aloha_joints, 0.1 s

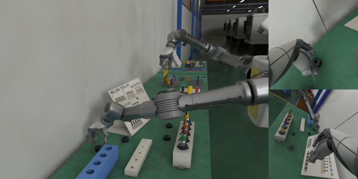R joints 56 82 -25 101 117 -84 -29, 587 -388 355, 0 0 -100, 40 92 0, 8, tips 17 34 123, 18 68 124, 7 47 80, -11 43 71. L joints 77 30 -91 58 62 -40 54, 864 124 40, 0 0 -100, -99 14 0, 56, tips 13 -15 134, 26 -87 135, 7 -87 135, -11 -43 71. Torso joints 765. Base. Camera 341 1155 627, 29 -92 -25, -96 -29 -2
[1.339, 0.517, -1.593, 1.010, 1.079, -0.702, 0.946, 0.54, 0.013, -0.015, 0.134, 0.026, -0.087, 0.135, 0.007, -0.087, 0.135, -0.011, -0.043, 0.071, 0.969, 1.431, -0.430, 1.762, 2.039, -1.467, -0.508, 0.08, 0.017, 0.034, 0.123, 0.018, 0.068, 0.124, 0.007, 0.047, 0.080, -0.011, 0.043, 0.071, 0.765, 0.000, 0.000, 0.000]

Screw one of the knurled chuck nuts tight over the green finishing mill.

[1.337, 0.515, -1.593, 1.005, 1.078, -0.699, 0.943, 0.54, 0.013, -0.015, 0.134, 0.026, -0.087, 0.135, 0.007, -0.086, 0.135, -0.011, -0.043, 0.072, 0.970, 1.431, -0.430, 1.762, 2.039, -1.466, -0.508, 0.08, 0.017, 0.033, 0.123, 0.018, 0.068, 0.124, 0.007, 0.047, 0.080, -0.011, 0.043, 0.071, 0.765, 0.000, 0.000, 0.000]
